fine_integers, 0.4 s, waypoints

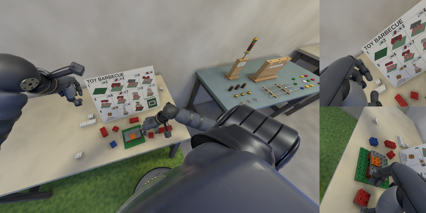R 351 -156 54, 0 1 -100, 56 83 0, 51, tips 15 14 124, 23 79 126, 6 80 125, -10 40 66, -21 39 59. L 522 40 338, 0 0 -100, -97 26 0, 12, tips 18 -28 106, 17 -66 108, 6 -44 74, -10 -40 66, -22 -39 59. Base. Head -37 53. Camera 110 -45 663, 48 -36 -80, -60 -80 0
35139,-15551,5440,-9183,-30004,-84,5087,1503,1372,12439,2346,7934,12557,606,7984,12539,-985,4028,6636,-2092,3944,5909,52202,4003,33834,19107,-24894,1,1168,1762,-2825,10584,1728,-6630,10792,632,-4356,7370,-961,-4015,6585,-2162,-3904,5922,0,0,0,-6401,9258

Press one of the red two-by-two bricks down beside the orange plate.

35210,-15550,4360,-9331,-30046,-28,4256,1524,1877,12412,2346,7487,12559,606,7535,12541,-994,4099,6612,-2066,3944,5911,52212,4007,33834,19106,-24895,3,1199,1757,-2869,10542,1709,-6623,10792,630,-4371,7361,-963,-4006,6585,-2134,-3905,5900,-3,0,2,-6378,9248
